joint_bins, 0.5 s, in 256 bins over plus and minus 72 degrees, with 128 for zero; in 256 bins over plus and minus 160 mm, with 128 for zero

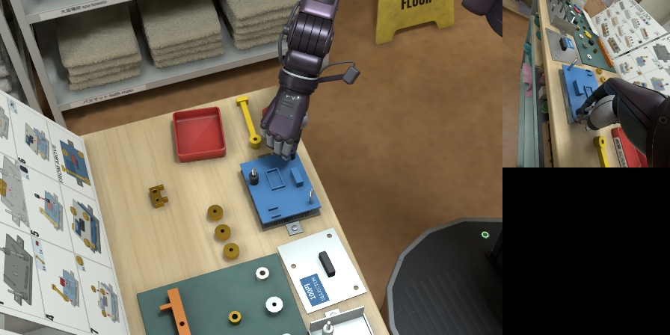R joints 109 63 -116 119 84 -42 15, 466 -164 889, 0 0 -100, 73 68 0, 4, tips 13 28 104, 13 51 105, 5 37 61, -8 34 55, -18 33 49. Torso joints 569. Base. Camera 766 552 1923, -18 -56 -81, -94 34 -3

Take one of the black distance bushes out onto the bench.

134 129 133 128 137 120 125 0 128 125 130 127 131 130 128 128 125 128 128 127 128 128 126 128 128 128 128
